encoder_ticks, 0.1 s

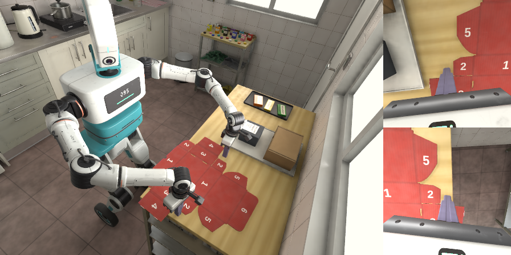R joints 91 24 -104 68 -84 78 -127, 568 -166 33, 0 -1 -100, -17 -99 1, 0. L joints 88 30 -98 62 -87 81 -146, 590 243 33, 0 0 -100, 5 -100 0, 0. Torso joints 329. Base. Camera 782 -527 932, -35 64 -69, 84 54 8
3082,2322,866,2821,1089,2939,600,0,3044,2391,932,2748,1055,2969,391,0,329,0,0,2048

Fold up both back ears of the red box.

3064,2316,862,2811,1079,2921,598,0,3026,2382,929,2734,1047,2950,387,0,330,0,0,2048
